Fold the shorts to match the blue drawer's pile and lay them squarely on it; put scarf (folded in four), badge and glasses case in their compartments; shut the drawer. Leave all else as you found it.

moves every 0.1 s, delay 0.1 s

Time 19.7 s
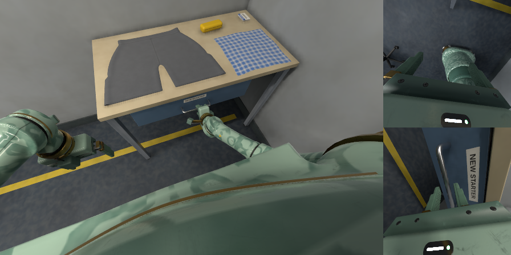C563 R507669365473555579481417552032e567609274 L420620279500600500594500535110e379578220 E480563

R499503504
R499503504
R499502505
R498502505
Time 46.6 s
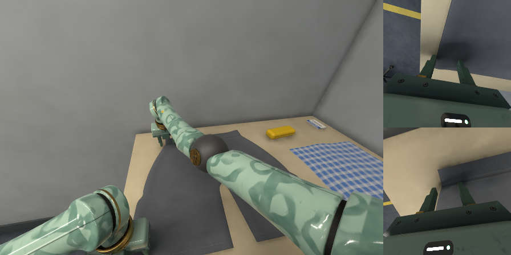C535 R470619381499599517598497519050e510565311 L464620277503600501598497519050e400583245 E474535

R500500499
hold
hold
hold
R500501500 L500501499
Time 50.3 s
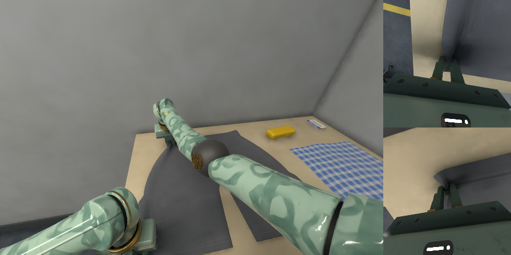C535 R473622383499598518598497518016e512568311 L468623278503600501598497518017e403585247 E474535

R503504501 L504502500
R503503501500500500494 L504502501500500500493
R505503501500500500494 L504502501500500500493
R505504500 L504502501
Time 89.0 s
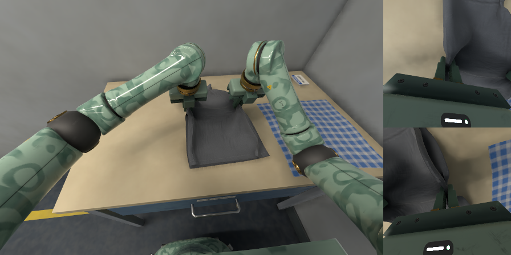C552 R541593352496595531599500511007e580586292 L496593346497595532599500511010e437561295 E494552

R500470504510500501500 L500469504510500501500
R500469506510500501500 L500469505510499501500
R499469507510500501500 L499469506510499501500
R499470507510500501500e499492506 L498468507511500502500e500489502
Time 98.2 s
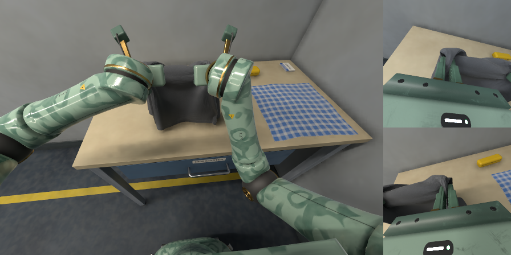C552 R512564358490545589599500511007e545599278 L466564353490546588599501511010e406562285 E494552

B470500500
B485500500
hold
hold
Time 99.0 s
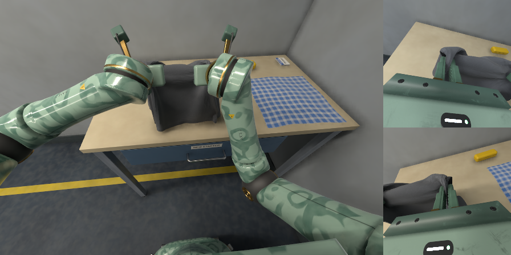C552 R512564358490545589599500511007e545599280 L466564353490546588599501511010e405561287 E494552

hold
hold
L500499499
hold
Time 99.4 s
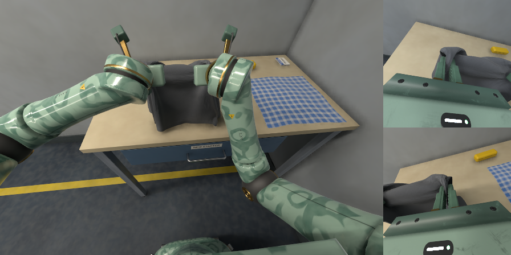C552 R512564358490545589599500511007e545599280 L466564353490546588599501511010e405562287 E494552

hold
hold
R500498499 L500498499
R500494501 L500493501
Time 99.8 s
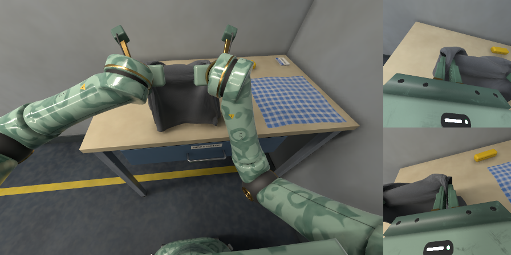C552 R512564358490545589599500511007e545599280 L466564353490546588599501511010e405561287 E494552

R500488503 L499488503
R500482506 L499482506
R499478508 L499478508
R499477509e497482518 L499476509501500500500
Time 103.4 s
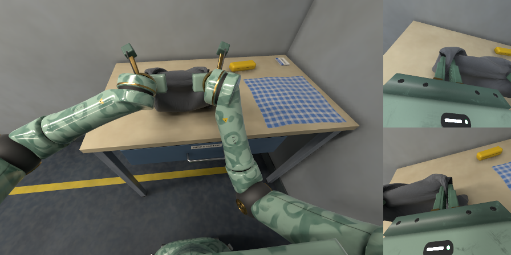C552 R511575364490543590599500511007e541604270 L466575359491543590599500510010e406570283 E494552

hold
hold
hold
hold
R500494502501500499500 L500493502502500501500e499494503
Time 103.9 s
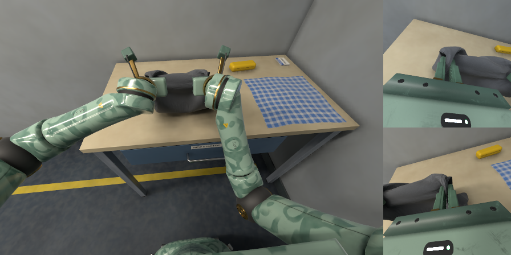C552 R511575363490543590599500511007e541604270 L466575358490544589599500511010e406570283 E494552

R500487505502499497500 L499487505503500501500
R500481508504498496500e504493514 L499481507504500502500
R500477510506498495500e505491516 L499476509505500502500
R500475511506498495500e503490516 L499474510506500502500
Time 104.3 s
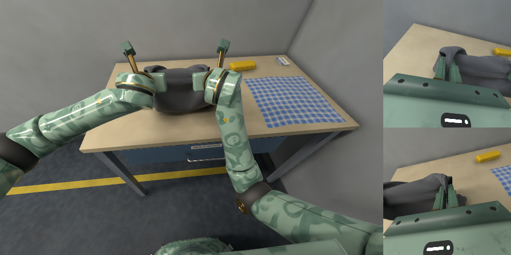C552 R511569365490540591599495513007e542601275 L466569360490539591599502510010e406566285 E494552

R500475512506498495500e502490515 L498475511506500503500
R502476514508498494500e504492513 L500476513507500503500
R504479516510498494500 L502478516508501503500
R505482518512498494500e502497504 L503481518511501503500
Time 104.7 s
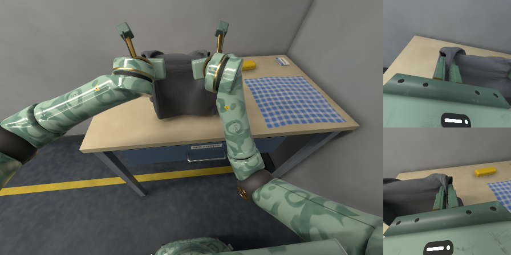C552 R511559371490531595598486515007e543597281 L466559366489531595599504510010e407561288 E494552

R506483520513498493500e498499500 L504484520513500504500
R507486521514498493500e501500500 L505486521513500504500
R508489523514499494500e502501500 L507488522513500504500
R509494523512500496500e499501499 L507493523511500503500
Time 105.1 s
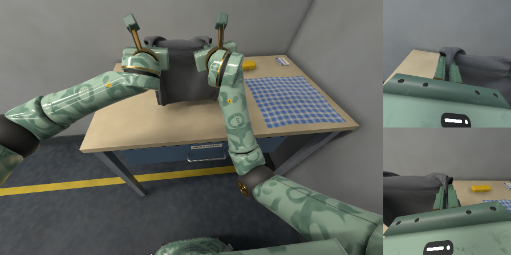C552 R513553380489514598596474514007e543597281 L468553375489514598599508510010e411558290 E494552

R509498522510500498500 L506497523510500502500
R509502521509500500500 L506502522508500502500
R510505522508500500500e499499500 L507505522508500502500
R510506522508500500500e493498500 L507506522508500501500
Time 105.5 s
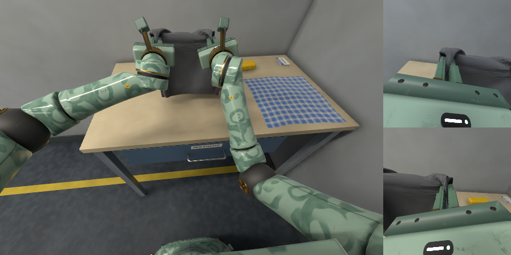C552 R516553390489501599595471511007e543596282 L471553385489500599599509511010e417558292 E494552

R509506521508501501500 L506507521507499501500
R508506518506501501500 L505506518506499501500
R507504514505500500500 L504504513505500500500
R505501506503500500500 L502502506
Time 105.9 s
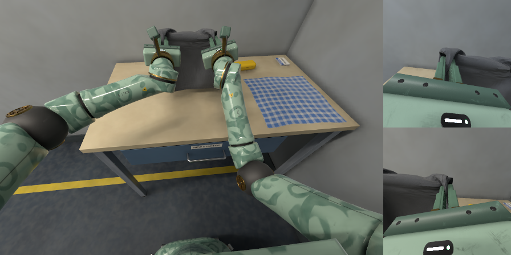C552 R519556399489491599595471508007e542595283 L474555394489490599599509512010e424559294 E494552

hold
hold
R501500499
hold
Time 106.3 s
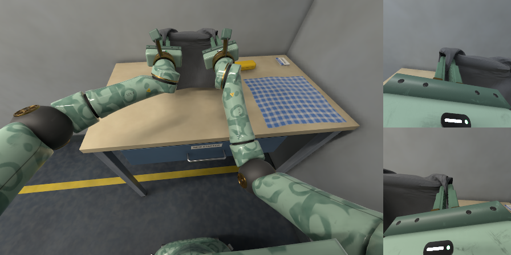C552 R519556400489490599595471508007e542595284 L475556395490489599599508511010e425559294 E494552

hold
hold
hold
hold
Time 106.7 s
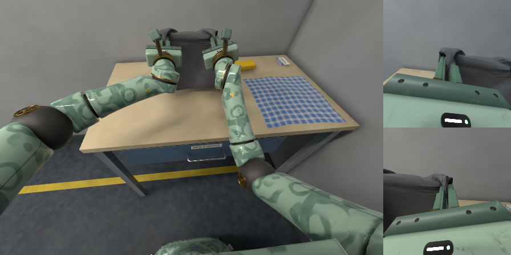C552 R519556400489490599595471508007e542595284 L475556395490489599599508511010e425559294 E494552

hold
hold
hold
hold
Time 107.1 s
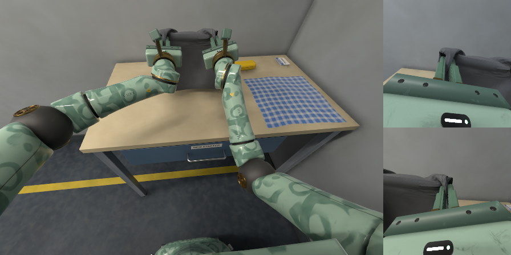C552 R519556400489490599595471508007e542595284 L475556395490489599599508511010e425559294 E494552

hold
hold
hold
hold
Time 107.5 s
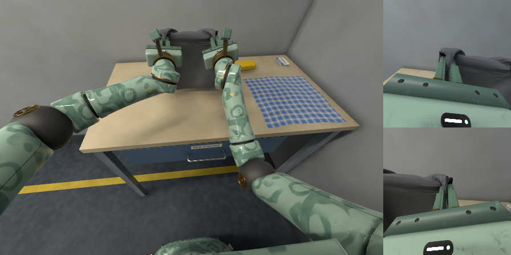C552 R519556400489490599595471508007e542595284 L475556395490489599599508511010e425559294 E494552

hold
hold
hold
hold
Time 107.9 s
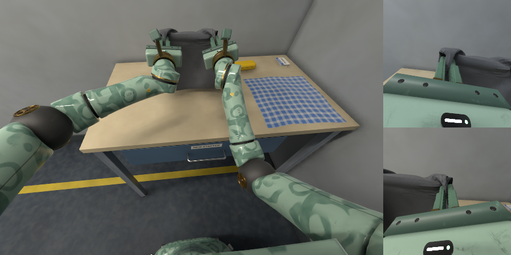C552 R519556400489490599595471508007e542595284 L475556395490489599599508511010e425559294 E494552

hold
hold
hold
hold
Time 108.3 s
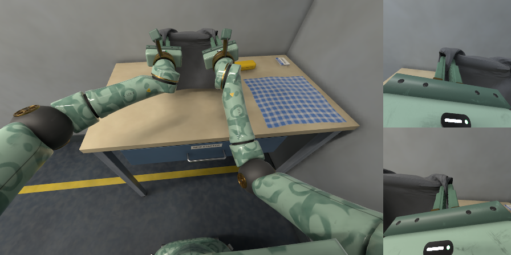C552 R519556400489490599595471508007e542595284 L475556395490489599599508511010e425559294 E494552

hold
hold
hold
hold
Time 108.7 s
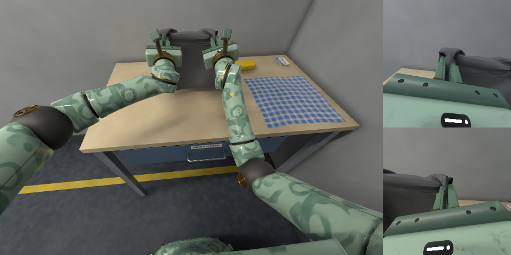C552 R519556400489490599595471508007e542595284 L475556395490489599599508511010e425559294 E494552

hold
hold
R502505498 L498504498500499501500
R502511495 L498510496
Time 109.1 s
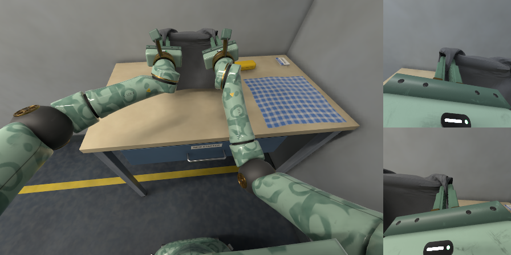C552 R519556400489490599595471508007e542595283 L475556395490489599599509511010e424559294 E494552

R502515491501501500500 L498516491e497508497
R503516487 L499518487e495510496
R503516483 L499516483e494512495
R503515480500501499500 L500515481
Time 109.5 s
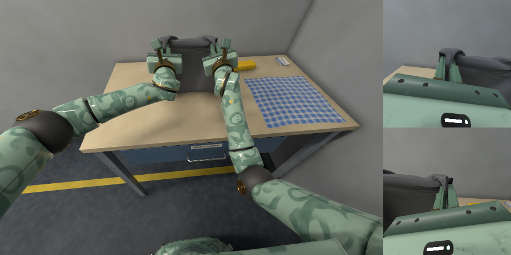C552 R520563396489489599595471507007e542600277 L475562391490489599599509511010e423563293 E494552

R503513478 L500513479500498500500
R504512477499501499500 L500512478
R504510477498500500500 L500510477499499500500
R504510476498500500500 L501509476498499500500e491510493
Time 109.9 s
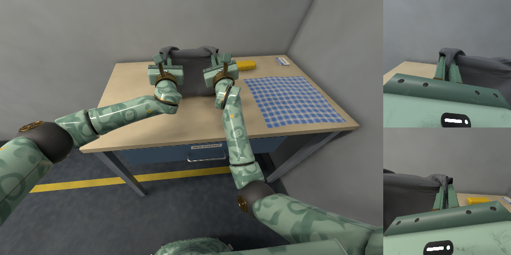C552 R521568387489490599595470507007e543605269 L476568383489490599599509512010e420569289 E494552

R503509476498501499500 L501509476498499500500
R503509476498501499500 L501509476498499500500
R503509476498501500500 L500510476497499500500
R504510476497501500500 L501510476497499500500
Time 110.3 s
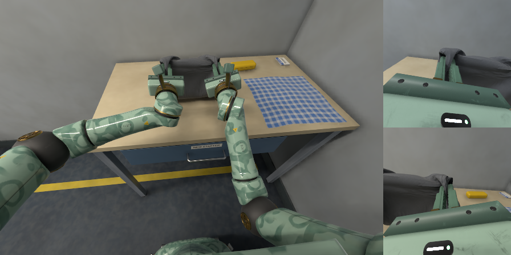C552 R522572378489494599595470508007e544609260 L477572373489494599599509512010e417574286 E494552

R504510476497500500500 L501511477497499500500e496511492
R503511477497500499500 L501512477497499500500e496510492
R503512477496501499500 L501512477497499500500
R503512477496501499500e505505478 L501513477496499499500
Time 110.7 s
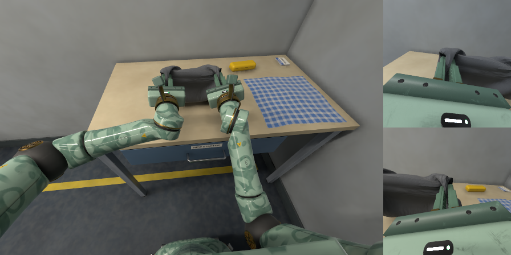C552 R523577368489498599595470510007e545612251 L478576363489498599599510511010e416578283 E494552

R503512477496500500500e511506480 L501513478496499499500
R504513477496500500500e511505479 L502513477496499500500
R504512477497501499500e510505479 L501513477496499500500
R503512477497501499500e508503479 L501513478496499500500
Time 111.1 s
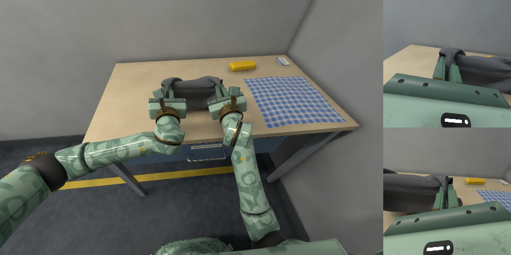C552 R524582359489504599595471512007e550614242 L479582354488504599599509511010e415584279 E494552

R503514478495501500500e506502478 L501514478496500500500
R503515478494500501500e507502480 L501514478495500499500
R503515478494500501500e507502480 L501516478494499499500
R503515478494501501500e504501479 L501516478494499499500
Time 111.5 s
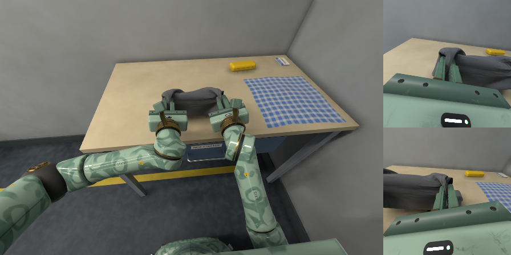C552 R525588350489511599595472514007e553615234 L480588345489511599599509510010e416589274 E494552

R503515478494501501500e503499478 L502515479494499499500
R503515478494501501500e507499480 L501516479494499499500
R503516478494501501500e508498480 L502516479494499499500
R503516479494501501500e504498479 L502515479495499499500
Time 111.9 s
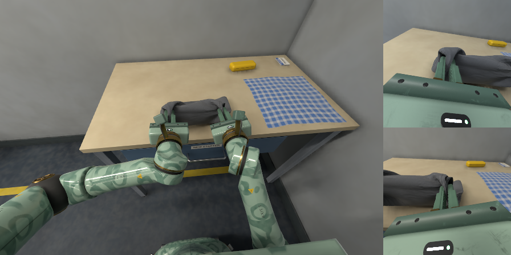C552 R526595341490520598596475515007e555615225 L481595336489520597599508510010e417594269 E494552

R502516478493501502500e502497478 L502515478494500499500
R502516478493501502500e505497480 L502516478493500498500
R503516478493501502500e506496481 L502516479493499498500
R503516479493501503500e503495480 L502516479494499499500
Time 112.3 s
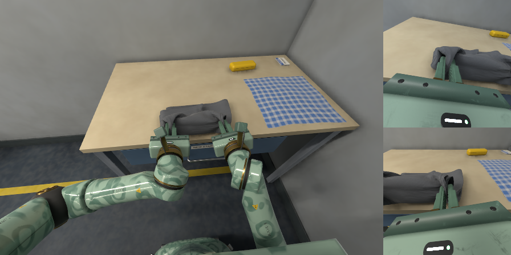C552 R527602332490529595596479516007e558614216 L482601327489529595599506509010e418600263 E494552

R502515479493502503500e500494480 L502515479494499499500
R502515479493502502500e499494480 L502515480493499498500
R502513482494501502500e499495483 L501512483494499498500
R502509487496501502500 L501509487496500499500
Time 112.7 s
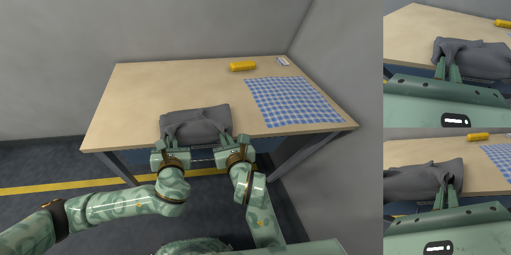C552 R528608323491538592597484516007e558611208 L483608319489538592599505510010e419604257 E494552

R501505493 L501505493
R500501498499500500500 L500502497
R500500500
hold
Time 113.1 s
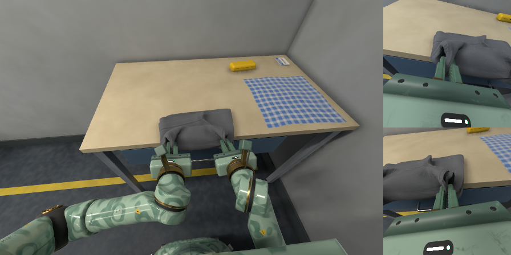C552 R528610321491540591598486516007e557611206 L483610316489540591599505510010e419604255 E494552

L500499500
hold
hold
Le497493511
Le494483525
